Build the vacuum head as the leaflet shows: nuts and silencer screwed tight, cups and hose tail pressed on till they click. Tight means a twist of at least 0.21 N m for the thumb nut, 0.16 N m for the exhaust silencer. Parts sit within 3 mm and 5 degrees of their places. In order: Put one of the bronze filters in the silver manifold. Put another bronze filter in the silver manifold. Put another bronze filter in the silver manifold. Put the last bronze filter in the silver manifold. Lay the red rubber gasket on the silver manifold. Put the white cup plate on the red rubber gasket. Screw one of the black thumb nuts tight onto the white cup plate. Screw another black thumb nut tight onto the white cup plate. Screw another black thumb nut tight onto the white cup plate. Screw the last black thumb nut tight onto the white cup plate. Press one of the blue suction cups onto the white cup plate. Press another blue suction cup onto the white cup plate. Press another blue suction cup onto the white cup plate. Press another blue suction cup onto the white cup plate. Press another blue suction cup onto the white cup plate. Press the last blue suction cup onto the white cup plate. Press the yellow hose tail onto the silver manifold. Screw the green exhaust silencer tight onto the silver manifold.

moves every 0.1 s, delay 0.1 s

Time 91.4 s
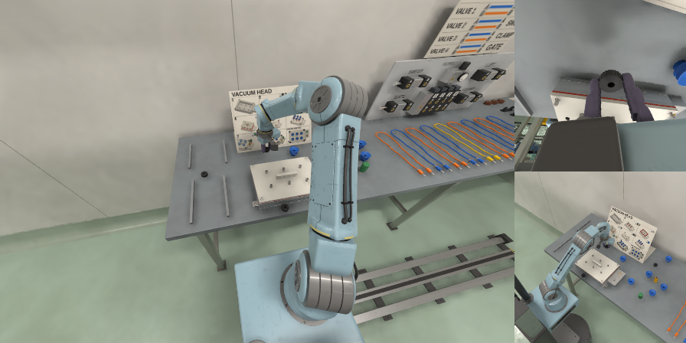C548 R515637401500600500572500570029e551545338

R541487490500465500500
R542487490500465500500
R542487490500464500500
R543487491500465500500
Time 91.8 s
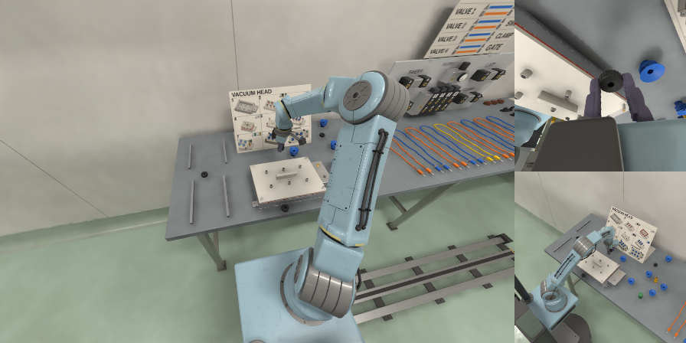C548 R533632396500600500526500597029e565542330

R542487492500465500500
R541490492499466500500
R539493493500469500500
R532498495500474500500
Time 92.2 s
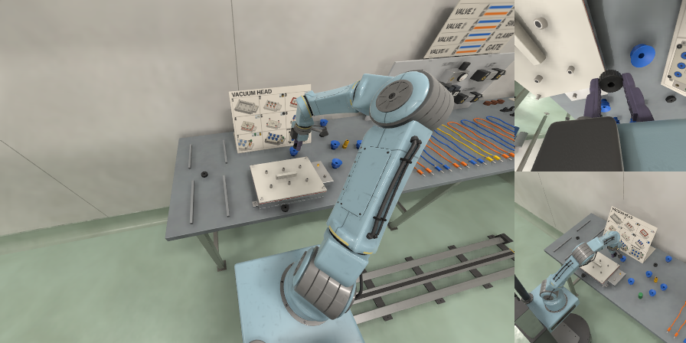C548 R552627393500600500474500597029e577540323

R525503496500479500500
R516509499500486500500e515507499
R509512499500493500500e511508502
R503509500
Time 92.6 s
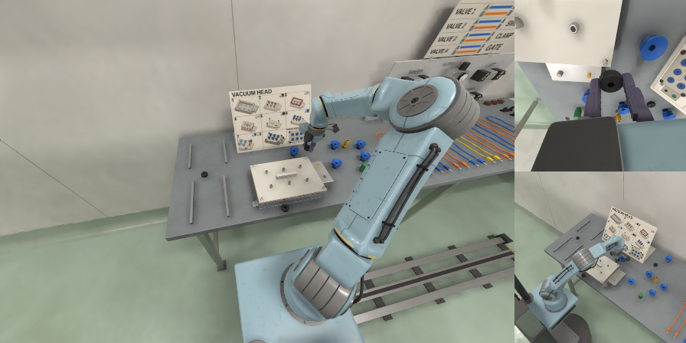C548 R561628391500600500450500587029e582542321

R500505500
R500503500
hold
hold
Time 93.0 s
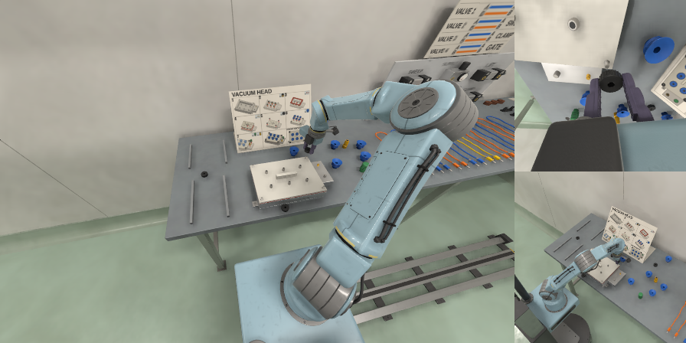C548 R562631391500600500448500586029e583543322

hold
R500501500
R500501500500499500500
hold
hold
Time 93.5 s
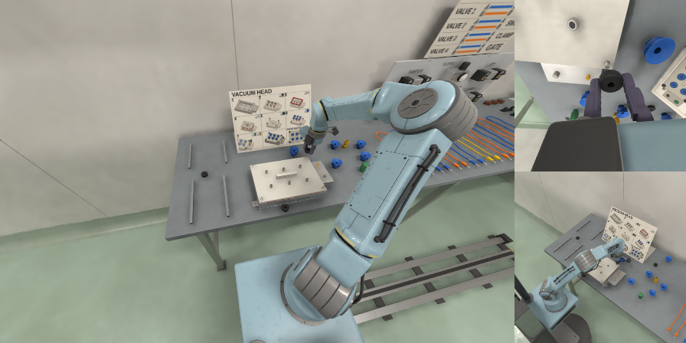C548 R562631391500600500448500585029e583543322

R500505499
R500511498
R500512498
R500510499
